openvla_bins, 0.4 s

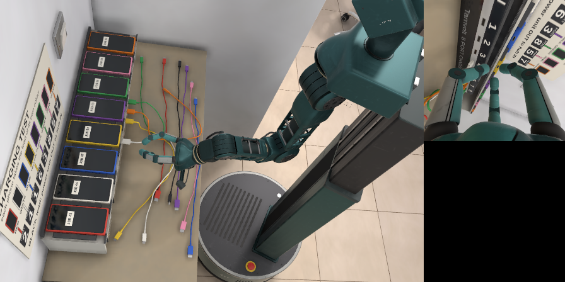R -198 25 1221, -99 -14 5, 4 -58 -81, 23, tips 0 -20 152, 17 10 153, -17 10 153. Base. Camera 1228, 17 -47 -87

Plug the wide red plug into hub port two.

130 157 125 41 159 118 40 128 128 128 128 128 128 128 128 128 128 128 128
